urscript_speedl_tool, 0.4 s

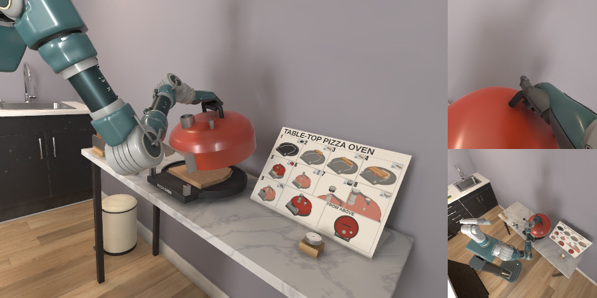R -38 141 996, 41 81 42, 61 -58 53, 0, tips 56 99 78, 22 51 81, 5 53 82, -12 49 79, -29 47 76. Base. Camera 1284, 2 26 96, 100 -9 0

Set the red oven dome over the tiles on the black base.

speedl(in_tool([0.073, -0.030, 0.055, 0.02, 0.26, -0.36]), a=5)
rq_move(255)
set_thumb([0.000, 0.000, 0.000])
set_index([0.000, 0.000, 0.000])
set_middle([0.000, 0.000, 0.000])
set_ring([0.000, 0.000, 0.000])
set_little([0.000, 0.000, 0.000])
set_base([0.000, 0.000, 0.000])
